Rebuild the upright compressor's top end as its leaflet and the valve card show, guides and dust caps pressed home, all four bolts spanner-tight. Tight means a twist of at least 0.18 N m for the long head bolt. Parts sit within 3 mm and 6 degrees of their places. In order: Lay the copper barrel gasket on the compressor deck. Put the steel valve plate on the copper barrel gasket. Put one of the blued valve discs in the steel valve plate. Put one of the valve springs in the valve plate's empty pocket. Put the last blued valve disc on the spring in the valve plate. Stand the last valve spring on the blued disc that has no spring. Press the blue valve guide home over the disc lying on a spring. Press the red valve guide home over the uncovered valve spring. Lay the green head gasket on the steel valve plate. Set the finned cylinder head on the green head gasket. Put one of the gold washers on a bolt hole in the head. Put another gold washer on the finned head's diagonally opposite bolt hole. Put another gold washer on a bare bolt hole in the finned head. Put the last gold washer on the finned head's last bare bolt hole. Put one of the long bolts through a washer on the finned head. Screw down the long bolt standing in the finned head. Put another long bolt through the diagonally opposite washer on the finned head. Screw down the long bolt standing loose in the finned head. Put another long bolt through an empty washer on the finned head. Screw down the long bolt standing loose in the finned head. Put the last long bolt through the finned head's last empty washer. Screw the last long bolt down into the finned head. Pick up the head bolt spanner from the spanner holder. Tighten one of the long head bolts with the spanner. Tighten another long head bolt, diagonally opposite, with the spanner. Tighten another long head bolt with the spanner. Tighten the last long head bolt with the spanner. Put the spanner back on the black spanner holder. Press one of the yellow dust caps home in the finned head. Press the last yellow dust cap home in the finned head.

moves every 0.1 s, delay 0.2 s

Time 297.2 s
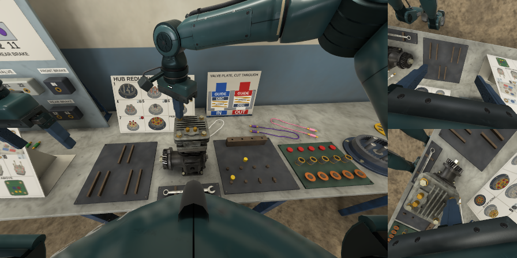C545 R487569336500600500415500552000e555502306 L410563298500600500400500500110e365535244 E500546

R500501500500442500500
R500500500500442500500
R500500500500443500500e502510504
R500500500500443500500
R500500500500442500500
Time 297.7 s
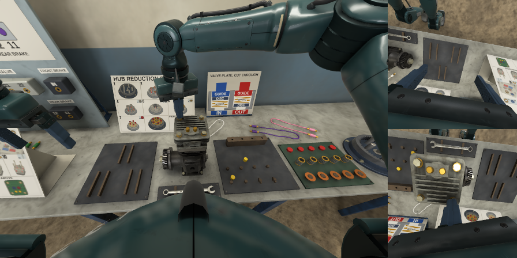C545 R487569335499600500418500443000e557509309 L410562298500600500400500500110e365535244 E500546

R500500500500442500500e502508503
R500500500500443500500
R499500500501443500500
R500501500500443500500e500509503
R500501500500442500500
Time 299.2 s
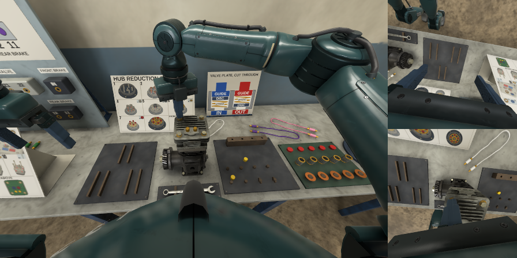C545 R487569336500600500584500554000e558521313 L410562298500600500400500500110e365535244 E500546

R500506500500541500500e500499500
R500506500500555500500e500495499
R500506500500558500500e500495499
R500506500499558500500e500496499
R499506500499559500500e499496499
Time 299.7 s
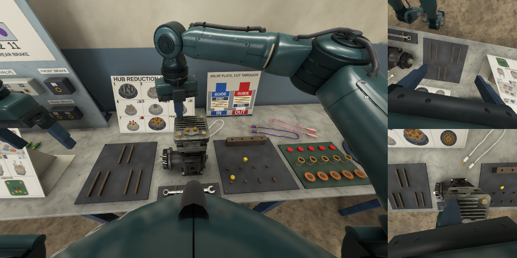C545 R487570336500600501599500516000e558520313 L410563299500600500400500500110e365535245 E500546

R499506500500559500500e499495499
R499506501500559500500e499495499
R499506501500558500500e499494498
R499506501500558500500e499494498
R500506501500559500500e499494498
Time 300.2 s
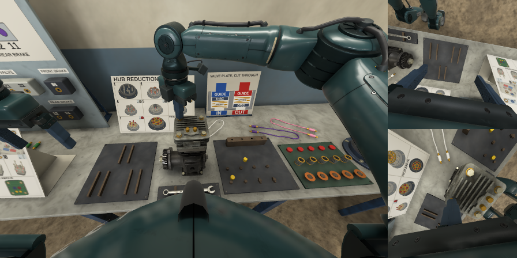C545 R487570336500600500564500423000e558517312 L410563299500600500400500500110e365535245 E500546

R500506501500559500500e498493498
R500506502500559500500e498494498
R500506502500559500500e498493498
R500506502500559500500e498493498
R501506502500558500500e498492497
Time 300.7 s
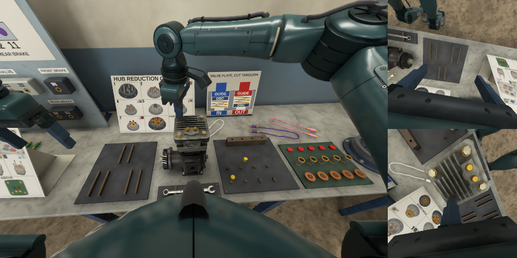C545 R486570335500600500466500406000e558512311 L410562299500600500400500500110e365535245 E500546

R501506502500558500500e498492497
R501506502500559500500e497491496
R501506501500559500500e496490496
R501506501500559499500e496491496
R502506501499559499500e496491496
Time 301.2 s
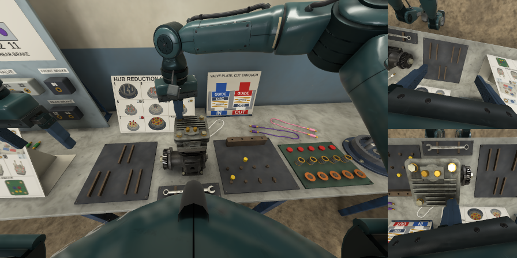C545 R486570336499600500400499493000e556506308 L410562299500600500400500500110e365535245 E500546

R502506501500559500500e495490495
R502506501500558500500e495489494
R501506500500558499500e494489494
R501506499499559499500e492489494
R500506499499558500500e492489493
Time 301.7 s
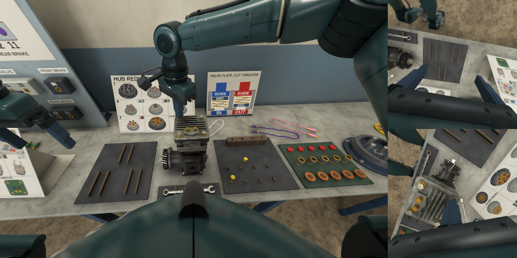C545 R486570336499600501443499582000e553500305 L410562298500600500400500500110e365535245 E500546

R500506500500540500500
R500506500500518500500
hold
hold
R500505500500488499500
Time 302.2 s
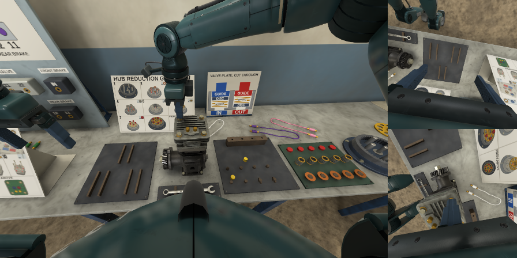C545 R487570336500600501505499600000e552496303 L410562299500600500400500500110e365535245 E500546

R500503500500475499500
R500502500499466500500
R500500500499462500500e505507505
R501498499500460500500
R500496499500460500500
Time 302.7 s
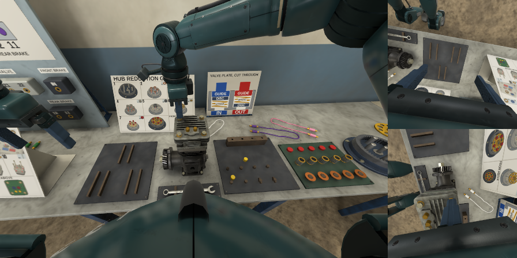C545 R486570336500600500469500595000e553499305 L410562298500600500400500500110e365535245 E500546

R500496500500460500500
R500496501500460500500e503506503
R500496501500460500500e502505502
R500495500500460500500e502505502
R500496500500460500500e503506503
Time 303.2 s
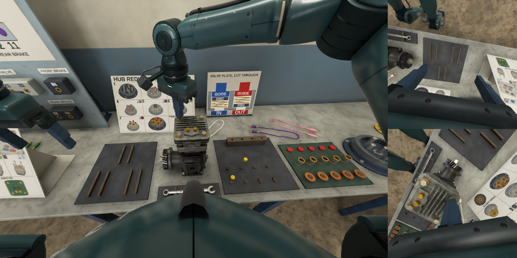C545 R487568336500600500413500550000e555503306 L410563298500600500400500500110e365535244 E500546

R500496500500460500500e503507503
R500496500500460500500e502507503
R500496500500460500500e501506503
R500496500500460500500e501505503
R500496500500460500500e501506503
